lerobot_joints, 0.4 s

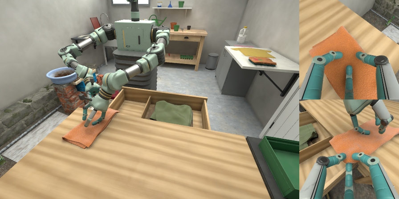R joints 65 42 -88 104 -149 31 -33, 584 -54 875, 55 64 -53, 48 -77 -42, 18, tips 0 -17 147, 15 9 147, -15 8 147. L joints 83 8 -101 49 -94 43 -78, 738 -23 885, 45 -45 -77, -34 -88 32, 40, tips 0 28 146, 24 -14 146, -24 -14 147. Torso joints 359. Base. Camera 1144 382 1358, -80 -19 -57, -24 97 1
{"right_j1.pos": 65.0, "right_j2.pos": 41.7, "right_j3.pos": -88.1, "right_j4.pos": 104.3, "right_j5.pos": -149.2, "right_j6.pos": 30.8, "right_j7.pos": -33.4, "right_grip.pos": 13, "right_thumb_x.pos": 0.0, "right_thumb_y.pos": -17.4, "right_thumb_z.pos": 146.7, "right_index_x.pos": 14.5, "right_index_y.pos": 8.5, "right_index_z.pos": 147.0, "right_middle_x.pos": -14.9, "right_middle_y.pos": 8.2, "right_middle_z.pos": 146.9, "left_j1.pos": 83.0, "left_j2.pos": 8.2, "left_j3.pos": -100.5, "left_j4.pos": 48.6, "left_j5.pos": -94.3, "left_j6.pos": 42.9, "left_j7.pos": -78.0, "left_grip.pos": 28, "left_thumb_x.pos": 0.0, "left_thumb_y.pos": 28.0, "left_thumb_z.pos": 146.2, "left_index_x.pos": 23.9, "left_index_y.pos": -13.7, "left_index_z.pos": 146.4, "left_middle_x.pos": -24.1, "left_middle_y.pos": -13.9, "left_middle_z.pos": 146.7, "t1.pos": 358.7, "forward.pos": 0.0, "left.pos": 0.0, "turn_left.pos": 0.0}

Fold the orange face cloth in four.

{"right_j1.pos": 64.2, "right_j2.pos": 42.1, "right_j3.pos": -87.9, "right_j4.pos": 104.3, "right_j5.pos": -149.5, "right_j6.pos": 30.2, "right_j7.pos": -33.5, "right_grip.pos": 0, "right_thumb_x.pos": 0.0, "right_thumb_y.pos": -9.5, "right_thumb_z.pos": 146.8, "right_index_x.pos": 6.6, "right_index_y.pos": 4.0, "right_index_z.pos": 146.4, "right_middle_x.pos": -6.4, "right_middle_y.pos": 3.8, "right_middle_z.pos": 146.4, "left_j1.pos": 82.7, "left_j2.pos": 8.1, "left_j3.pos": -100.4, "left_j4.pos": 48.4, "left_j5.pos": -94.2, "left_j6.pos": 42.7, "left_j7.pos": -78.2, "left_grip.pos": 30, "left_thumb_x.pos": 0.0, "left_thumb_y.pos": 28.1, "left_thumb_z.pos": 146.2, "left_index_x.pos": 24.6, "left_index_y.pos": -14.3, "left_index_z.pos": 146.2, "left_middle_x.pos": -28.0, "left_middle_y.pos": -17.0, "left_middle_z.pos": 148.4, "t1.pos": 358.6, "forward.pos": 0.0, "left.pos": 0.0, "turn_left.pos": 0.0}
